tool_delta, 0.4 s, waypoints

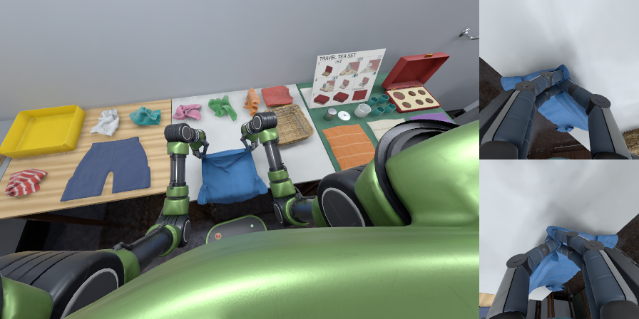R 50 734 422, 3 99 -14, 75 -11 -65, 0, tips 0 -9 144, 12 2 146, -12 2 146. L -185 733 383, 2 99 -13, 52 10 85, 0, tips 0 8 145, 12 -1 146, -12 -2 146. Base. Camera 1621, 0 90 44, 100 0 0

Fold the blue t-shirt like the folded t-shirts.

R461508505500500496501t500526484i500479488m500481489 L494453505501499496501t500473484i500520488m500520489 B527490484
